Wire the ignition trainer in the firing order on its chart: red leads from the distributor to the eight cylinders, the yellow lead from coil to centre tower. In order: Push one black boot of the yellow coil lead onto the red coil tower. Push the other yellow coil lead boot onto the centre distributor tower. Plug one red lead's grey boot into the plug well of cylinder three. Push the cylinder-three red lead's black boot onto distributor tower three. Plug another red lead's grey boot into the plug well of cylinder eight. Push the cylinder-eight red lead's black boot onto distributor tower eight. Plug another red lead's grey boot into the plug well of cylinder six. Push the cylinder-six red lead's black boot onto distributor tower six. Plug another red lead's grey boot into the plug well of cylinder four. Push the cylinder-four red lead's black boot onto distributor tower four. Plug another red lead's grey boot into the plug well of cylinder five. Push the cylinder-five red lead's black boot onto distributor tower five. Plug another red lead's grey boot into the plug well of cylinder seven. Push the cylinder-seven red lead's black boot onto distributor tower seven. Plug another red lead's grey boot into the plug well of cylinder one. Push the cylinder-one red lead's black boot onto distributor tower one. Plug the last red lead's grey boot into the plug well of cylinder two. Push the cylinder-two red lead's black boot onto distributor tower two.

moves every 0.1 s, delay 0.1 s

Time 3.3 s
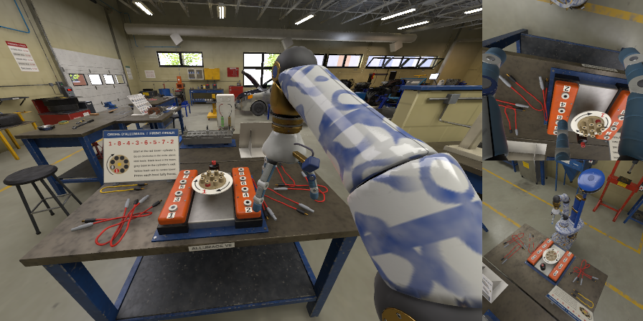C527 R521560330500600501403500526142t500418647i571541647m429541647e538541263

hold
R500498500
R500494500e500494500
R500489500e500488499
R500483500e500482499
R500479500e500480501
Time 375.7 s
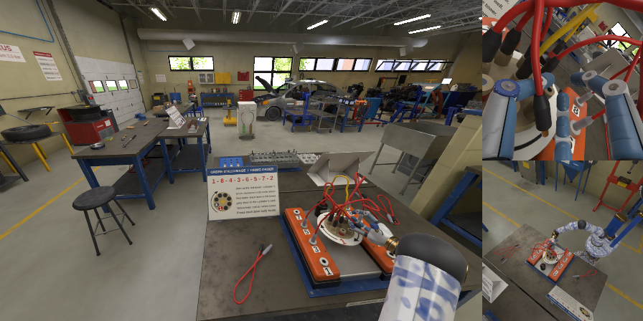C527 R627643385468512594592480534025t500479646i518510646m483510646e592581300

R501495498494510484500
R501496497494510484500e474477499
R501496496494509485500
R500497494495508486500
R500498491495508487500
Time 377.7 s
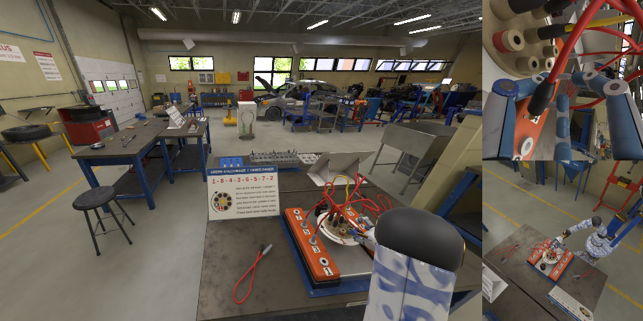C527 R627641371517539590573433515025t500479646i517510646m483510646e566556292

R495500496497497502500t500506498i493496497m507496497
R495500496497497502500t500497502i505503503m495503503
R495500496497497502500i505503502
R496500496496497502500
hold
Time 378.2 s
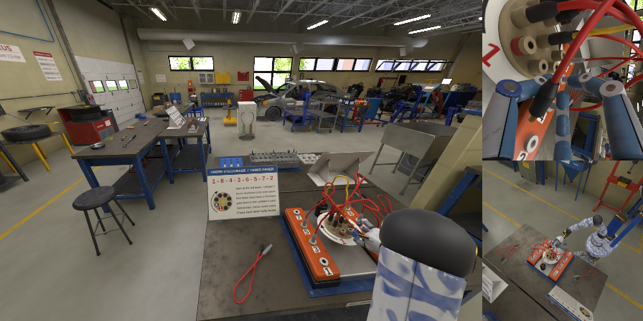C527 R624642368511545589574437522022t500480646i516509646m484509646e566555290

R499500499
hold
hold
R498499501496495503500
R497499501492491506500
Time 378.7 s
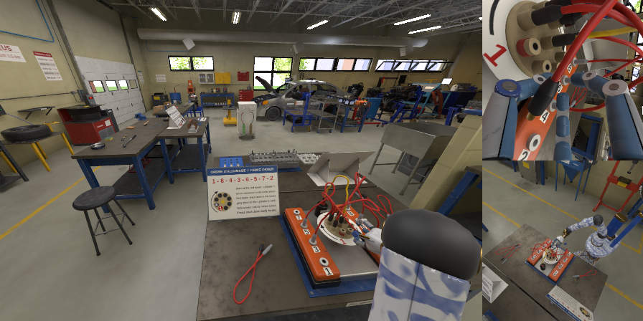C527 R623642368509547588574438525024t500480647i518510646m483510647e566554289

R498499500490490507500
R499499499489490506500
R498499499489490506500
R498499499489490507500
R498499499489490507500
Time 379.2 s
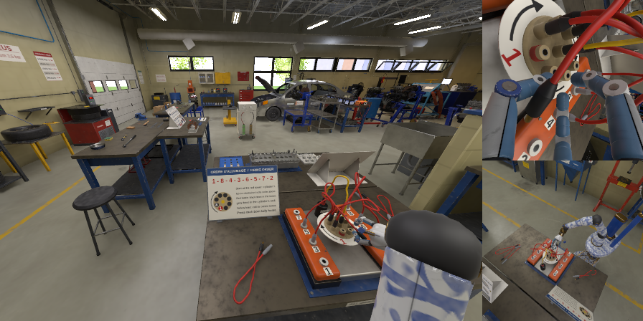C527 R621642368488562578574453549025t500480647i518510646m483510647e569557291

R498499500490489507500
R498499500490489506500
R498499499490490506500
R497499499490490507500
R497499499490491506500
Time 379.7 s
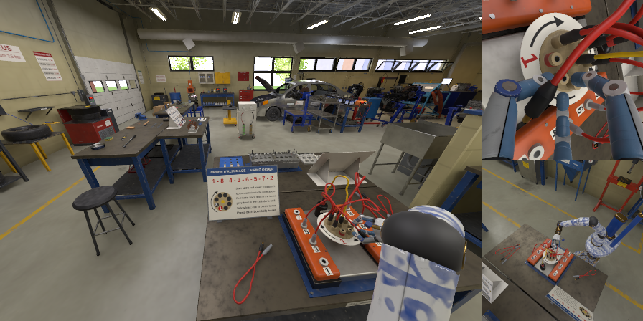C527 R620642366467573560567473569025t500480647i518510646m483510647e575563297

R499500500493494504500
hold
hold
hold
Rt500505500i496498500m504497500
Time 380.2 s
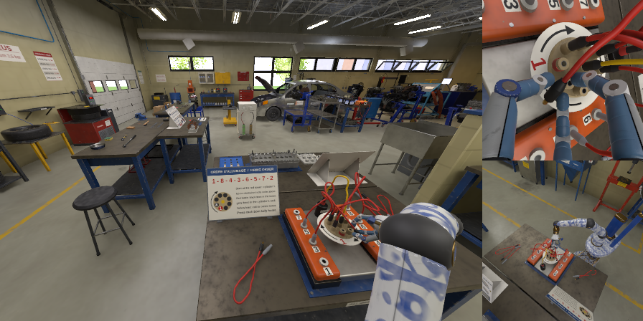C527 R619642366460576552563482575025t500480647i518510646m483510647e577566299

R500499499
Rt500501500i496497500m501499500
Ri496497500
Rt500502499i498498500m502498499
Rt500513495i489494494m514491493
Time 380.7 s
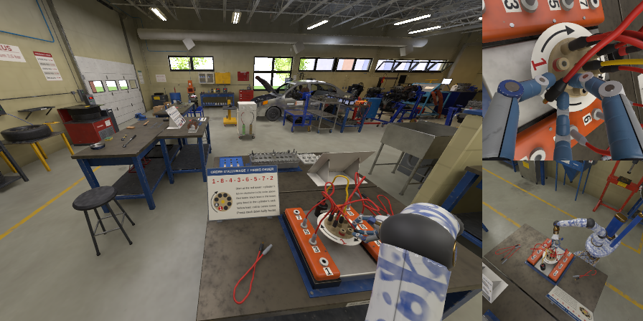C527 R619641366460575552563482575020t500480647i514508647m484510647e577566299

Rt500522489i479488485m525485484
Rt500527484i471483476m532481475
Ri476484479m526482478
R501500500t500523487i482487485m519485484
R501500499t500517491i487491491m513489491
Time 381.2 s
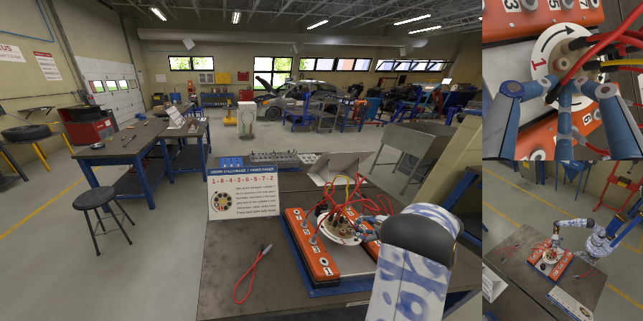C527 R619641366460575552563482575004t500485646i506504642m495506642e577566299

R501499499
R501499499t500517491
R501499499m513489490
hold
hold
hold
